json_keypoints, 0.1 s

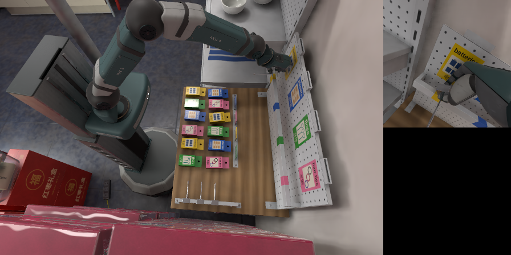R 679 301 289, 5 24 -97, 99 14 9, 7, tips 15 31 124, 16 63 125, 7 44 67. Base. Camera 508 -317 981, -16 38 -91, 97 22 -7
{"arm": {"points": [672.5, 271.7, 405.5, 665.4, 298.8, 288.1, 692.1, 302.7, 290.5], "thumb": [15.3, 31.3, 124.5], "index": [15.7, 62.7, 125.4], "middle": [6.5, 44.2, 66.9]}, "base": [0.0, 0.0, 0.000]}

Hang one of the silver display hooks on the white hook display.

{"arm": {"points": [671.3, 271.4, 400.6, 667.0, 298.0, 283.3, 686.7, 301.1, 284.9], "thumb": [15.6, 36.2, 123.4], "index": [16.3, 58.3, 124.3], "middle": [6.5, 44.3, 67.2]}}
